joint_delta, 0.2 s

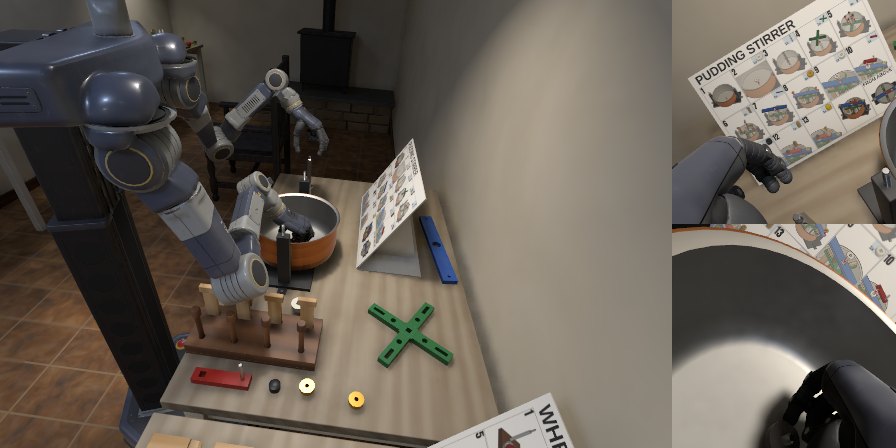R joints 7 27 -84 94 -11 -94 86, 374 43 27, 1 0 -100, 99 -17 1, 16, tips 16 22 106, 18 62 108, 6 44 66, -10 42 59, -22 40 54. L joints 65 42 -45 108 59 -98 -6, 451 282 230, -6 -17 -98, -94 34 0, 59, tips 15 -10 124, 24 -84 126, 6 -84 125, -10 -40 67, -22 -39 60. Torso joints 630. Base. Camera 247 -786 696, 23 78 -57, 97 -24 7

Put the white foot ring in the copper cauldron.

R509488490481489523507497t501501499i501496499m500500500r500500500l500500500 L500500500500500500500501t500500500i500500500m501500500r500500499l500501499 B500500500
